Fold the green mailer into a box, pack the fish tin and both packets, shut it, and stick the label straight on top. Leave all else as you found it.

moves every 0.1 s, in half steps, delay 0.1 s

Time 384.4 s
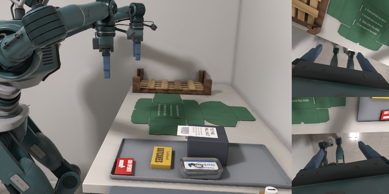C516 R468550495501600500513500401110e441508425 L490550588499600500513500401110e436507638

hold
R500494500 L500494500
R500484500e500484500 L500484500e500484500
R500476500e500474500 L500474500e500474500
R500478500e500476500 L500478500e500476500
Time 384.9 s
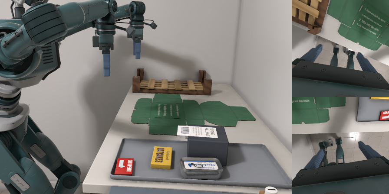C516 R468547495501600500513500401110e441505425 L490546588499600500513500401110e436504638

hold
hold
hold
hold
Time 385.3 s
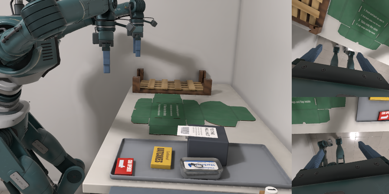C516 R468546495501600500513500401110e441503425 L490545588499600500513500401110e436503638

hold
B505502493
B516507477
B529511459
B537514447
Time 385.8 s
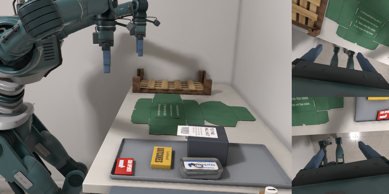C516 R471545492501600500506500400110e439503424 L498545584500600500507500400110e449503637

B539515445
B533513453
B521508470
hold
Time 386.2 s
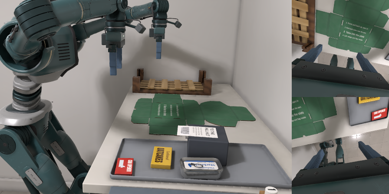C516 R478546486500600499493500400110e437503423 L518546573499600501493500400110e475503632

hold
hold
hold
hold
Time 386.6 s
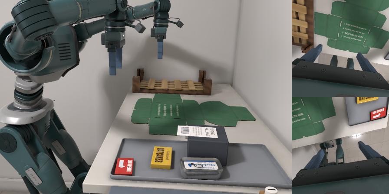C516 R478546485501600499493500400110e437503423 L517545573499600501493500400110e475503632

hold
hold
E503504
E517520
E535540
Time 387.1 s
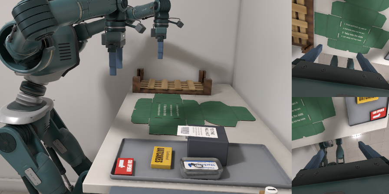C516 R478546485501600499493500400110e437503423 L517545572499600501493500400110e475503632

E545552
E537543
hold
hold
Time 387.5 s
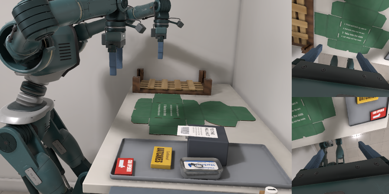C516 R478546485501600499493500400110e437503423 L517545573499600501493500400110e475503632

hold
hold
hold
hold
R513520523500522500470 L510522497500500502475
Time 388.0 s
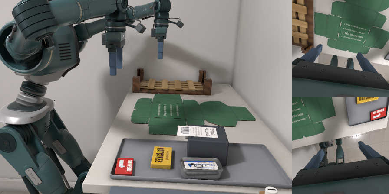C516 R478546486501600500491500400110e437503423 L517546572499600500493500400110e475503632

R526538547502544498500 L519544492501500506500
R531546557502552498500 L525554491501500508500
R531546557502552498500 L525552491501500506500
R529544557502552498500e548492542 L523550491501500506500
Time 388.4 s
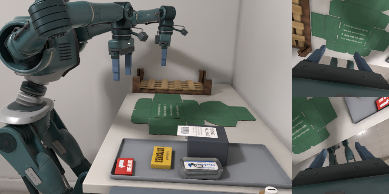C516 R485556498502600500454501411080e446503430 L523557570494600501493501400085e479508628

R531546557502552498500e546494543 L523552491499500506500
R531546557502552498500e544498543 L523552489499500506500
R531546557504552498500e544502549 L523550491501500506500
R531544557504552498500 L523550489501500506500
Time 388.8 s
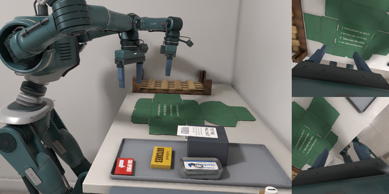C516 R491565509504600500427503432080e457502440 L527567569489599501493500400085e482514623

R531544555502552498500 L523550491501500506500
R531544555502552498500 L523550491501500506500
R531544557502552498500 L523552491501500506500
R529544557502552498500 L523552489501500506500
